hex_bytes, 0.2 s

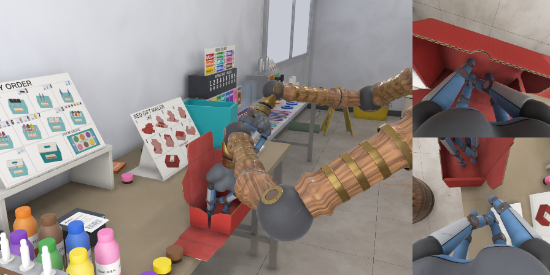R 125 474 1348, -46 80 -38, -35 23 91, 0, tips 0 28 159, 32 6 190, -1 36 190, -32 4 190. L 46 587 1141, -16 96 22, 54 27 -80, 0, tips 0 -28 160, 30 -6 190, -1 -37 191, -31 -4 190. Base. Camera 1377, 0 29 96, 100 0 0

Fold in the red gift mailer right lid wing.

9468138CE823820854FFF8008008008008008008008048068008008007F8800804800800800FFF80080F7FF7A07FD7E08007F18007EF809806800800800
